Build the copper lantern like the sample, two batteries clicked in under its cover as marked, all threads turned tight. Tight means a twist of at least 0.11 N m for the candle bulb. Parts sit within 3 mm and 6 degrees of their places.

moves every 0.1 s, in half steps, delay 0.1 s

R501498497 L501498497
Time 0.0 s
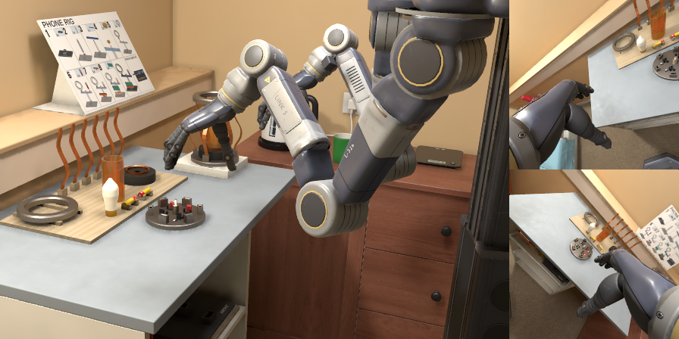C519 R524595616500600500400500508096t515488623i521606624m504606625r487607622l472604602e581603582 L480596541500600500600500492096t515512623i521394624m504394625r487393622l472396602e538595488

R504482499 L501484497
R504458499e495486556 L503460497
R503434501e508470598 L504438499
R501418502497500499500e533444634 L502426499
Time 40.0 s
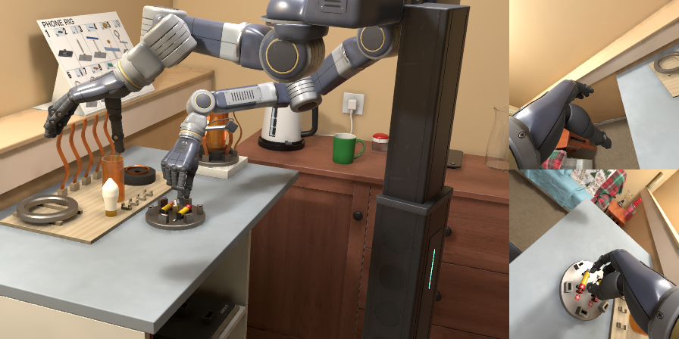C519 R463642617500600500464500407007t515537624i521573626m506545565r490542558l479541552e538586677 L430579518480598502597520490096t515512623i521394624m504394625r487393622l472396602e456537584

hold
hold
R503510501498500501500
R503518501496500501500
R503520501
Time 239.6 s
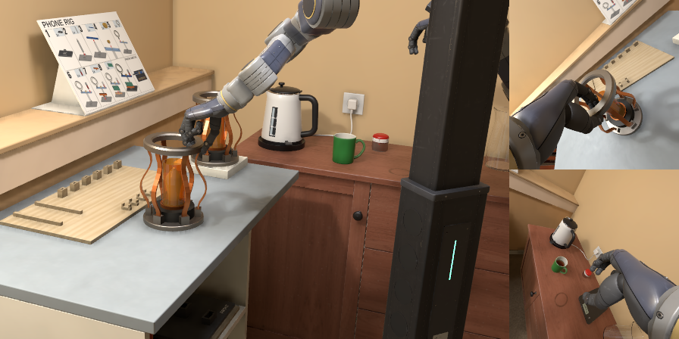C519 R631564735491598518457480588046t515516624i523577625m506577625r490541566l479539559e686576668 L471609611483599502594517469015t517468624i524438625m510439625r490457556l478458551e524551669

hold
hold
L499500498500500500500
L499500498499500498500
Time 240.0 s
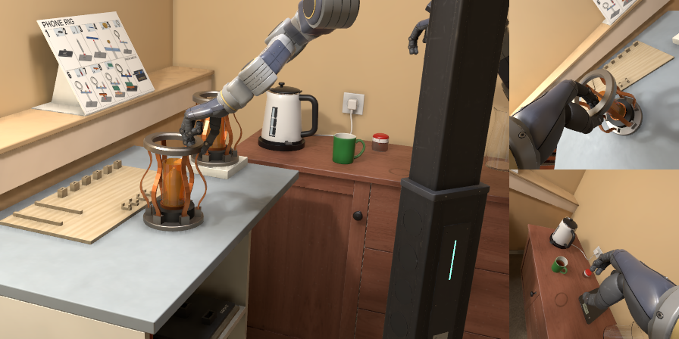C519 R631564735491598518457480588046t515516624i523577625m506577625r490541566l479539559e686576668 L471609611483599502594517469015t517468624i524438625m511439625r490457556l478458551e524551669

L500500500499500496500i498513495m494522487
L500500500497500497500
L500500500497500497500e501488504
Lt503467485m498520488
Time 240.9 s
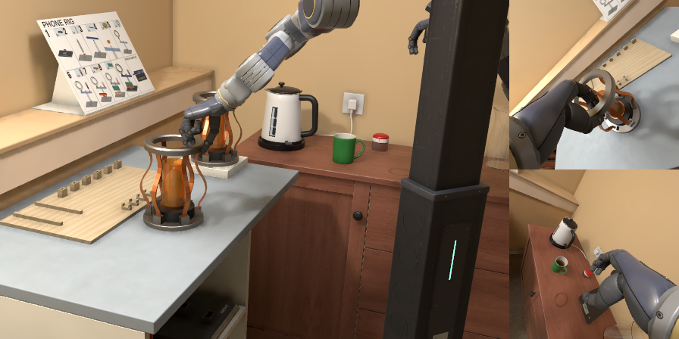C519 R631564735491598518457480588046t515516624i523577625m506577625r490541566l479539559e686576668 L471609611487599500594513468015t518468624i525438625m510439624r490457556l478458551e524548670

hold
Li498515495m498520489
hold
L501500497
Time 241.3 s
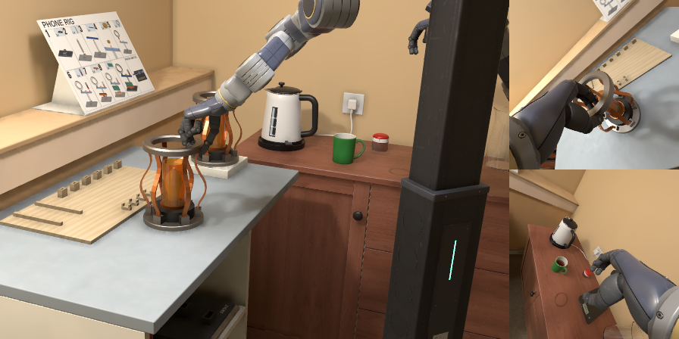C519 R631564735491598518457480588046t515516624i523577625m506577625r490541566l479539559e686576668 L471608611487599500594513468015t518468624i523437625m508439625r490457556l478458551e524548670

Lt500467485i498513495m494522487
L500500500
L501500502
L501500504t501467486m496521488
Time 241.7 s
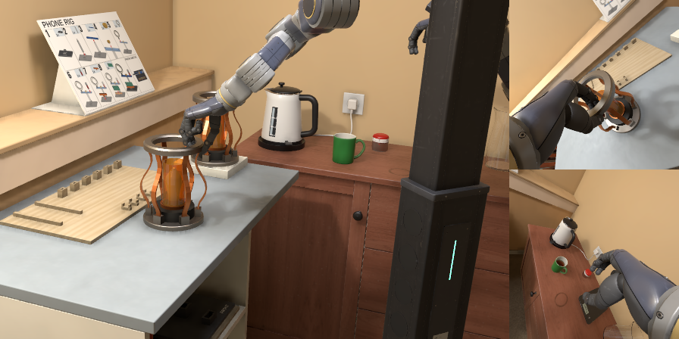C519 R631564735491598518457480588046t515516624i523577625m506577625r490541566l479539559e686576668 L472608612487599500594513468015t518468624i524437625m509439625r490457556l478458551e525548670

L503500501
hold
hold
Lt502467485i498512496m495522487
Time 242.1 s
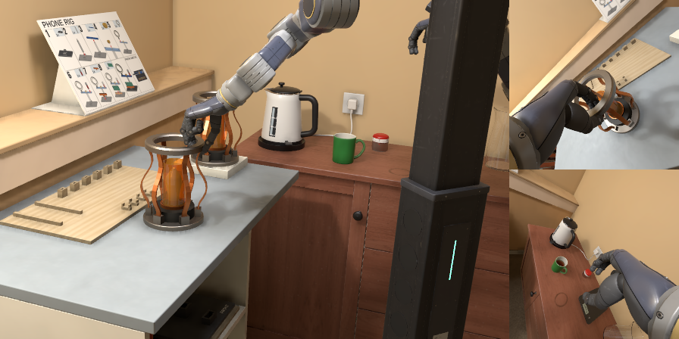C519 R631564735491598518457480588046t515516624i523577625m506577625r490541566l479539559e686576668 L472608612487599500594513469015t517468625i524438625m510439625r490457556l478458551e526548670

hold
hold
L499500498m499520489
hold
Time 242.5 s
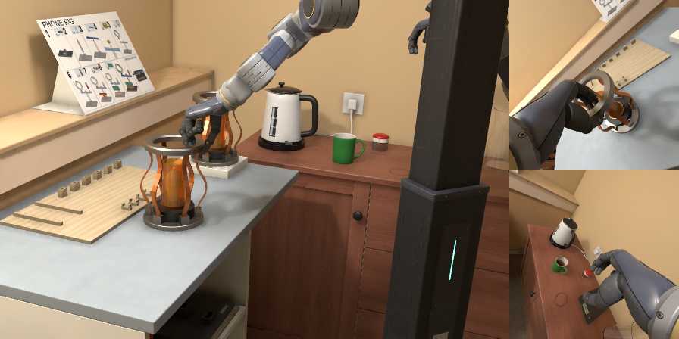C519 R631564735491598518457480588046t515516624i523577625m506577625r490541566l479539559e686576668 L472608612487599500594513468015t517468624i524437625m505439625r490457556l478458551e526548670

Li498513496m501518490
Lt501467485i498514495m504516491
hold
Lt499467486m502518490
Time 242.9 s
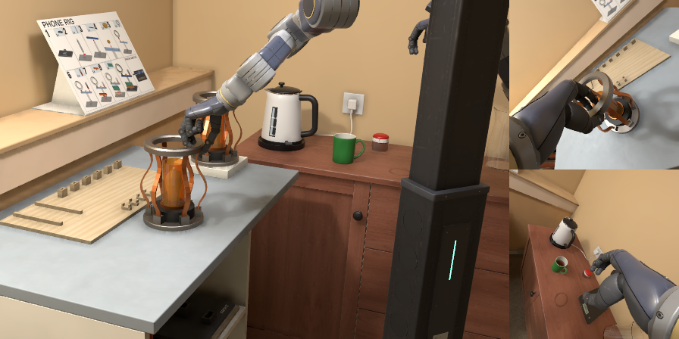C519 R631564735491598518457480588046t515516624i523577625m506577625r490541566l479539559e686576668 L472608612487599500594513468015t518468624i524437625m503439625r490457556l478458551e526548670

hold
L499500498
L500500500
hold
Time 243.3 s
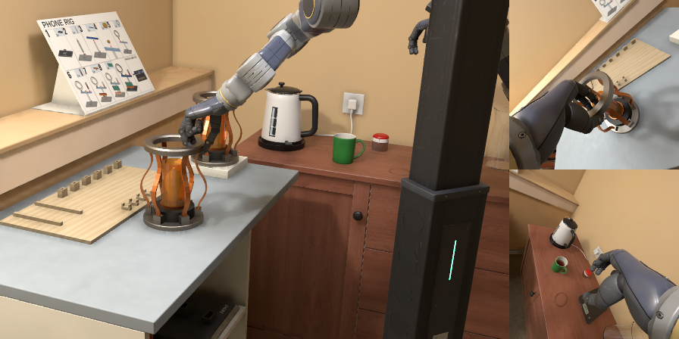C519 R631564735491598518457480588046t515516624i523577625m506577625r490541566l479539559e686576668 L472608612487599500594513468015t517468625i524437625m503439624r490457556l478458551e526548670

L500500500
L498500501t498467485
L498500501
L500500500
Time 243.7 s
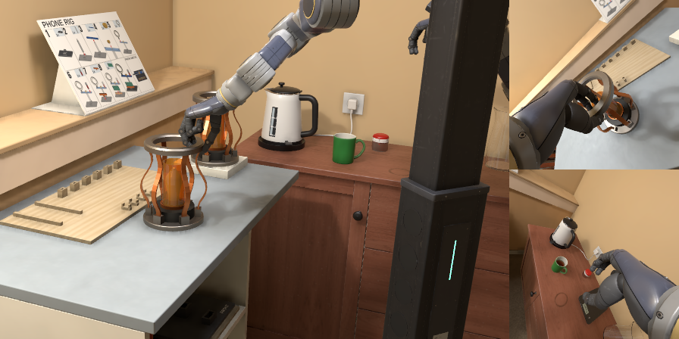C519 R631564735491598518457480588046t515516624i523577625m506577625r490541566l479539559e686576668 L472608613487599500594513468015t517468625i524437625m502439625r490457556l478458551e526547671

hold
L499500498
hold
Lt498467486
hold
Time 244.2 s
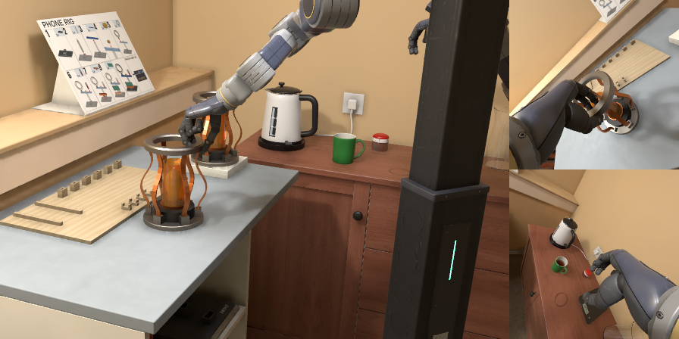C519 R631564735491598518457480588046t515516624i523577625m506577625r490541566l479539559e686576668 L472608613487599500594513468015t516468624i524437625m502439625r490457556l478458551e527547671

hold
hold
hold
L501500496
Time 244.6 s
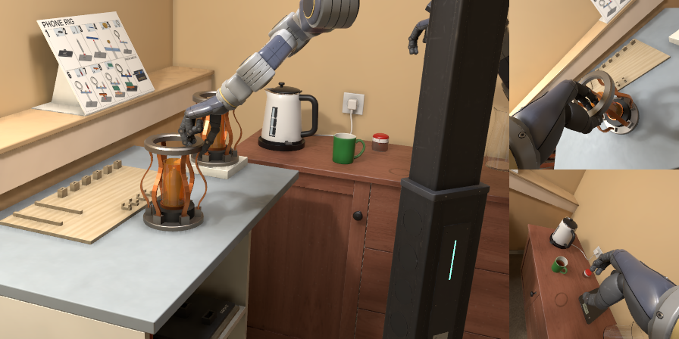C519 R631564735491598518457480588046t515516624i523577625m506577625r490541566l479539559e686576668 L472608613487599500594513468015t515469625i524438625m502439625r490457556l478458551e527547671

L500500494
Lt498467485m503520489
L499500496
hold
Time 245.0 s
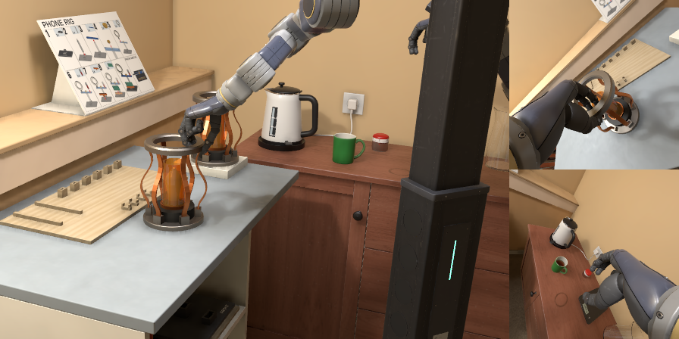C519 R631564735491598518457480588046t515516624i523577625m506577625r490541566l479539559e686576668 L472608613487599500594513469015t515469625i523438625m501439625r490457556l478458551e526547671

hold
hold
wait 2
L499502498500500500500t499482495i499507498m504512495
Lt501500500i500501500m500501500
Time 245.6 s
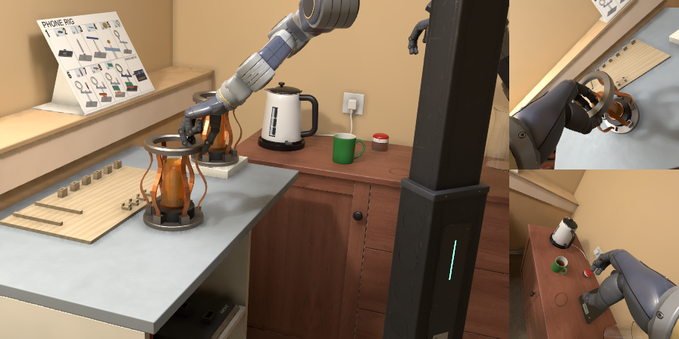C519 R631564735491598518457480588046t515516624i523577625m506577625r490541566l479539559e686576668 L472608613487599500594513468015t514469625i523438625m500439624r490457556l478458551e526547670

Lt500502500i500498500m499499500
Lt500502500i500497500m498497500
Lt499502500i500496500m499496500
Lt500508499i500492500m500491500r500501502l500501501
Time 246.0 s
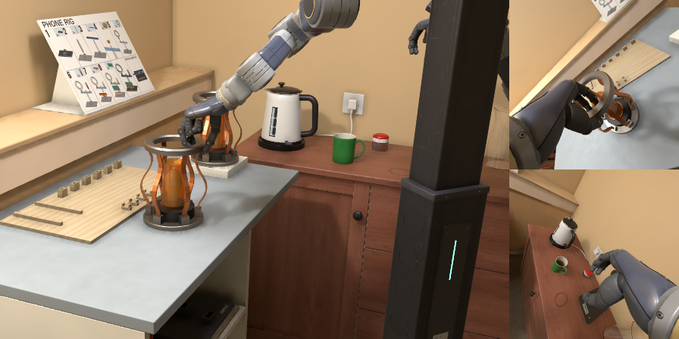C519 R631564735491598518457480588046t515516624i523577625m506577625r490541566l479539559e686576668 L472609613487599500594512468021t514472625i523436625m499437625r490457556l478458551e526547671

Lt501509499i501491500m503490500r500500504l501503503
Lt501506499i501495500m505494500r500501504l501502505
Lt501502500r500503504
Lm504500500r500502504l500500502
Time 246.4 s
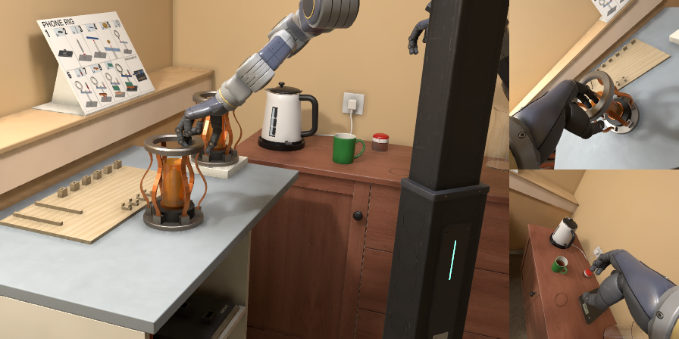C519 R631564735491598518457480588046t515516624i523577625m506577625r490541566l479539559e686576668 L472609613487599500594513468038t515480624i524427625m502427625r490458560l479461554e526547670

Lr500501505l500500502
Li500499500
Ll500500502
Lm501499500r500500501
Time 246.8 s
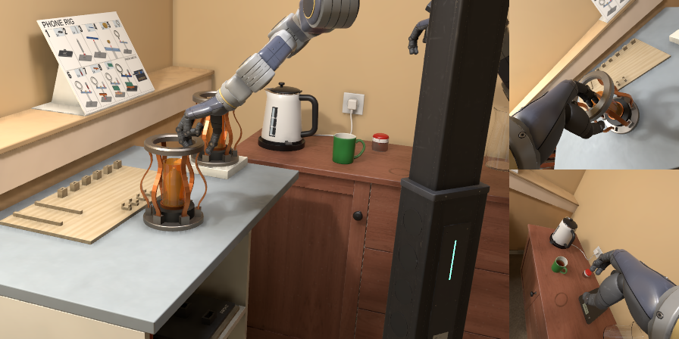C519 R631564735491598518457480588046t515516624i523577625m506577625r490541566l479539559e686576668 L472609613487599500594513468038t515480624i524427625m506427625r490460565l478461557e526547670

Ll501500502
L501488496
L501468496
L495456504500504500500e496478508
L487456513500508500500
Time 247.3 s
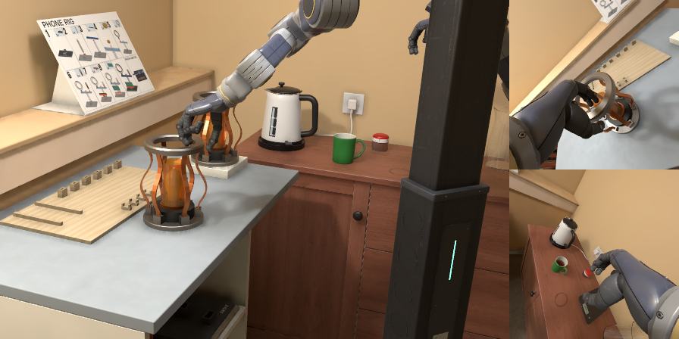C519 R631564735491598518457480588046t515516624i523577625m506577625r490541566l479539559e686576668 L472605613487599500594513468039t515480624i524426625m507426625r490460566l479461559e526547671

L474460531500516500500
L460462553503528501500e500484506
L468458565503532501500e509480508
L496454564502530499500e525476511
